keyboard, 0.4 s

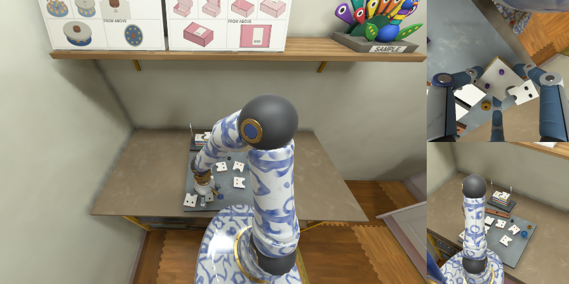R -31 695 264, 6 100 -5, -95 4 -32, 62, tips 0 -37 146, 36 18 146, -36 19 146. Base. Camera 776, 0 75 66, 100 0 0

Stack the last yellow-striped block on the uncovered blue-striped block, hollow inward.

> r1 x14 middle 0 1 0
